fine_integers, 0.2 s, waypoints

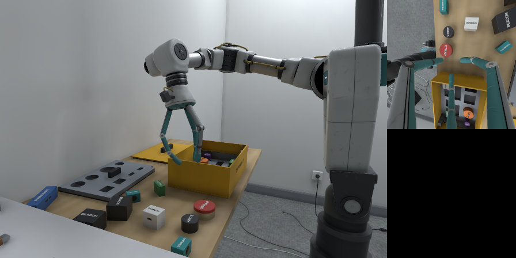R 398 116 139, -26 9 -96, 85 -44 -28, 50, tips 0 -31 199, 27 16 199, -27 15 200. Base. Camera 124 679 343, 42 -89 -19, -90 -43 2
39813,11552,13911,-24780,-15229,2608,4959,0,-3130,19903,2713,1604,19944,-2671,1528,19967,0,0,0

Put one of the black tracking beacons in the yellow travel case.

39859,11507,13918,-24760,-15218,2588,4931,0,-3142,19902,2690,1601,19945,-2675,1543,19966,1720,5221,-2
